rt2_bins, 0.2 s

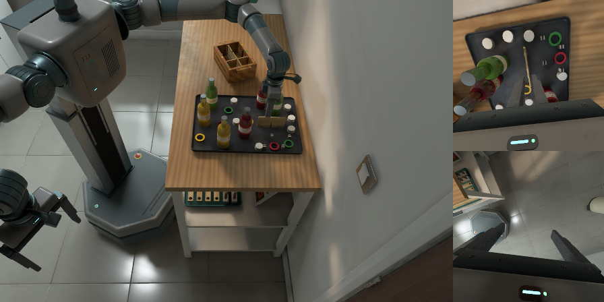R 415 -551 1151, 0 0 -100, 0 -100 0, 128. L 679 305 964, 0 0 -100, 44 -90 0, 20. Base. Camera 903 -629 1941, -24 54 -80, 89 45 4

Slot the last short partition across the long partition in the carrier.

0 128 128 128 128 128 128 0 127 128 115 128 128 128 215 128 128 128
